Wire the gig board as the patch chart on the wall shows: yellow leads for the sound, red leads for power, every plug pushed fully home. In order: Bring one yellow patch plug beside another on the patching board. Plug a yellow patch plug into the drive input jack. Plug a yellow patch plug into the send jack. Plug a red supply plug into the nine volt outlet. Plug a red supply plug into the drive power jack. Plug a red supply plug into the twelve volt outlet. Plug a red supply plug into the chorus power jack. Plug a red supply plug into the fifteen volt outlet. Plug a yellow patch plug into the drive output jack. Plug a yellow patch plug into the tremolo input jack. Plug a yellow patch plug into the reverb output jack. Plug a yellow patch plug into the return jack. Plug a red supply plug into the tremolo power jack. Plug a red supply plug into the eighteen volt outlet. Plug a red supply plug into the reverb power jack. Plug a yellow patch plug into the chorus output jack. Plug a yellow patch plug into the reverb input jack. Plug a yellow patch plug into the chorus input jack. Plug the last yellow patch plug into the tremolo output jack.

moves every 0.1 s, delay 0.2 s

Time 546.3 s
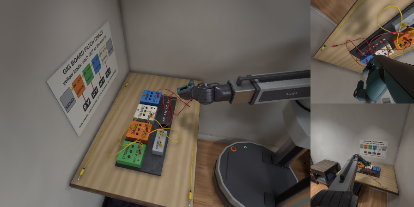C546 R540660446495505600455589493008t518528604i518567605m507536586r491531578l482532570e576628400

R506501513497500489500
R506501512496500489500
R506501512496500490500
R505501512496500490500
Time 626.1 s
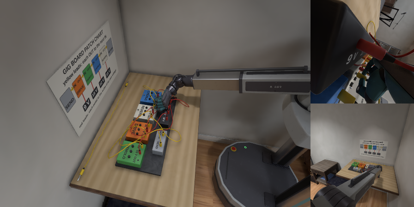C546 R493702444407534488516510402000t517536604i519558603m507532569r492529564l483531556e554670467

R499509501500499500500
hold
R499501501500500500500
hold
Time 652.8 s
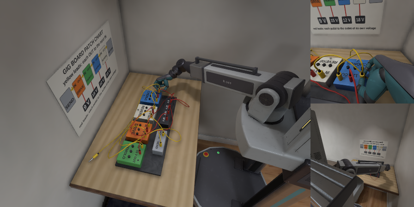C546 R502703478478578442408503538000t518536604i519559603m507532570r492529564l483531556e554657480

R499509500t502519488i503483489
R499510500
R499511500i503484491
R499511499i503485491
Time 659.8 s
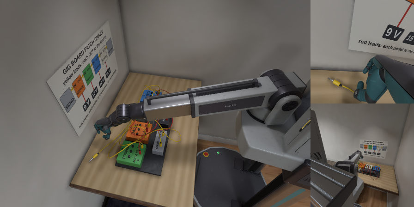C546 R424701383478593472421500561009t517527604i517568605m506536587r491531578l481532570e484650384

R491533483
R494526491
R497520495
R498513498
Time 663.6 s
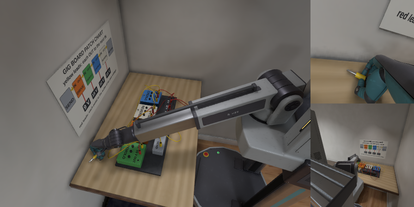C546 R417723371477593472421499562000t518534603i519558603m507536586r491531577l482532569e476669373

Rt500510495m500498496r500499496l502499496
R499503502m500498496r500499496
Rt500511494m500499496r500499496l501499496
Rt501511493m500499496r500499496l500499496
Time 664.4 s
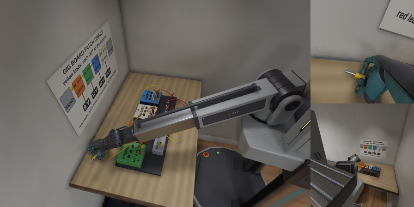C546 R417723371478593472421500562000t518536605i524557603m507532576r492528568l483530559e475669373

R501473502504499497500t501505495i496494497m500500497r500500497l501501499
R502462503507498494500t502504496i496495498m500500497r500500497
R502452503509497492500m500501498
R502448502512497491500m500501498
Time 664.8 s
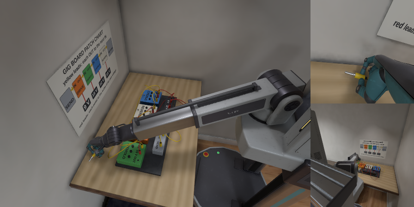C546 R417714372482595476421500561000t518536605i522558604m507532572r492528565l483531557e474658372

R503448501514496490500t500505495i501492495
R504449501515495489500t500507495i501490494
R506452501515495489500t500508495i502489493l500500501
R510454500515495489500t500509494i503488492
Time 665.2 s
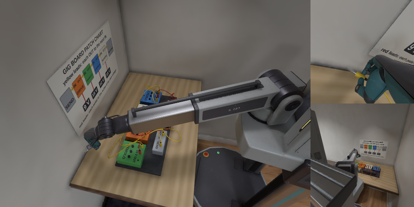C546 R419693373495600493418500557000t519536604i519559605m507532570r492528565l484531556e470637366

R515456499515494490500t500510494i503487492
R519459498516494490500
R521463497516494490500
R523469496516494491500
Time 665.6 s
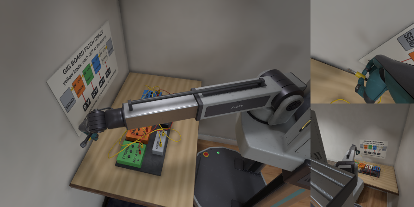C546 R425674374509598516414500550000t519536604i519558604m507532569r492528564l483531557e471621359

R524474496516493492500
R525482496516493492500
R526488496516493492500
R528492496517493492500
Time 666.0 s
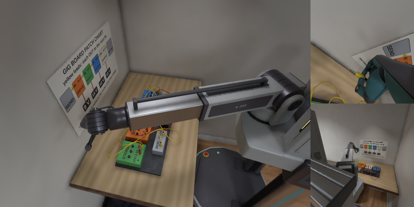C546 R435661373518590539409500542000t519536604i519558604m507532569r492528564l483531557e478614350

R530493495517492493500
R532494495516492494500
R533495495516492494500
R534497495517492495500
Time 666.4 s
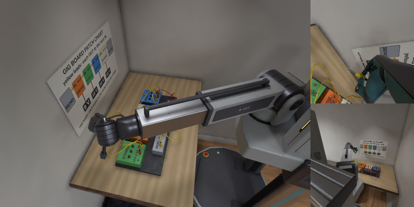C546 R447657371520576562405500531000t519536604i519558604m507532569r492528564l483531557e490617342

R535500493517492495500
R535508490516492496500
R535518488515491496500
R533531487514491496500
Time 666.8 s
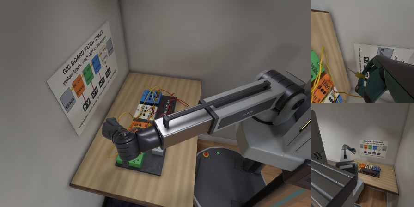C546 R462656369516558580402500519000t519536604i519558604m507532569r492528564l483531557e506624335

R529541486513491497500
R518547488510494498500
R507549492506496499500
R500543495503498499500
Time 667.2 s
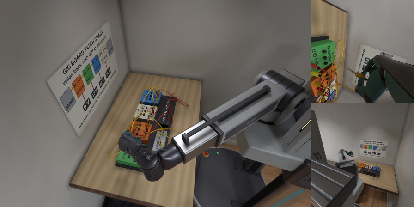C546 R475669363506539592400501506000t519536604i519558604m507532569r492528564l483531557e521643330

R499534498501499499500
R499524499t499510494i503487492
R500516500500500500500
R500509501t499508494i503489493
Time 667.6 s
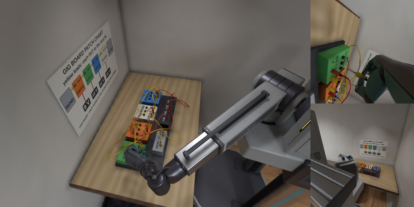C546 R476686361504534594400502503000t519536604i519558604m507532569r492528564l483531557e522657327

R499503501t499504497i502493496l501500500
R499500501t499503497i500493496
Ri496495497
hold
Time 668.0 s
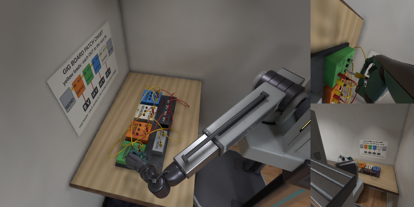C546 R476689361504534594400502503000t517536605i523558604m507532569r492528564l483531556e522659327

Ri500494497l500500501
hold
hold
hold
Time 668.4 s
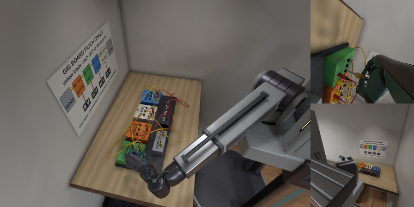C546 R476689361504534594400502503000t517536604i519559604m507532569r492528564l483531556e522659327

hold
R500501501500500502500
R500502500501500504500
R500504499
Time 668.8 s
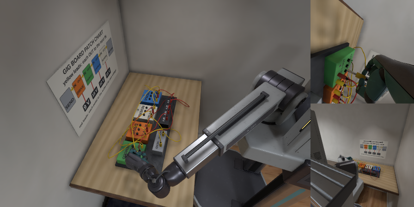C546 R476689361504534594400502503000t517536604i519559604m507532569r492528564l483531556e522660327

R500505500
R499506501
R499506501
R499506501
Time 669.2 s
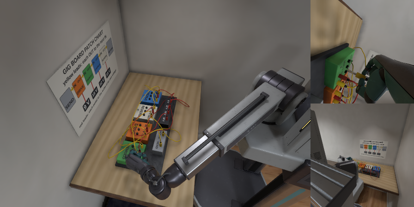C546 R476690360502533594400498503000t517536604i519559604m507532569r492528564l483531556e522662327

R500506501
R500506501
R500505501
R499504501
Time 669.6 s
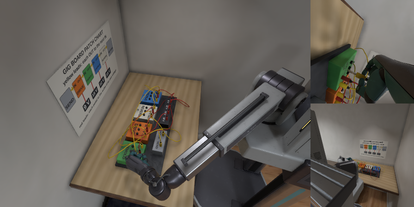C546 R476693360502533594400498503000t517536604i519559604m507532569r492528564l483531556e522665326

R499505501
R500505501
R500505501
R499505501
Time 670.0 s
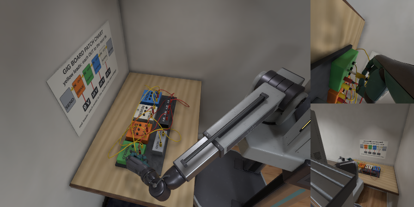C546 R476695360502533594400498503000t517536604i519559604m507532569r492528564l483531556e522666326

R499504502
hold
hold
hold
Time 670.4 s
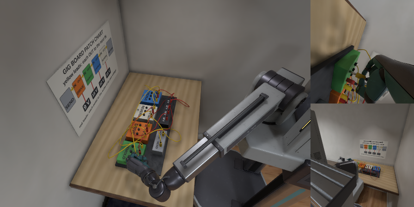C546 R476697361502533594400498503000t517536604i519559604m507532569r492528564l483531556e522668326

Rt501505496i502492495m500500501r499501499
R500501501t501507496i502490494
R499503501
R499505501
R499506501
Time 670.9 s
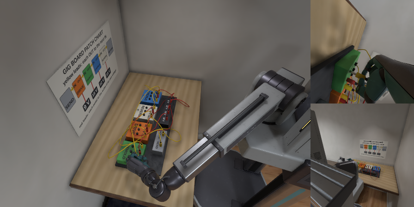C546 R476697361502533594400498503000t517536604i519559604m507532570r492529564l483531557e522668326

R500507501t502509494i503489493
R500507501t502511493i503487492
R500507501t502513492i501486491
R500508501500500500500t502515490i498486490
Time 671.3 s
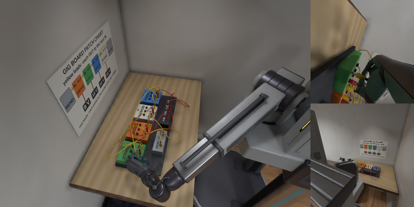C546 R476699360502533594400498503000t517536604i524558604m507532570r492529564l483531557e522670326

R499508501t504516489i502484489
R499509502t505517488i504484488
R499510502
R499509502m500500499
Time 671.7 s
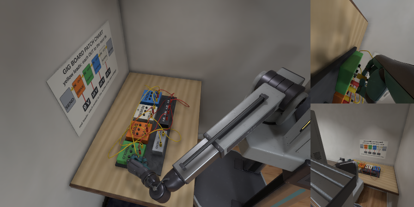C546 R476701360502533594400498503000t515536604i519557603m507532570r492529564l483531557e522672326

R499508502
R499507502
R499507502
hold
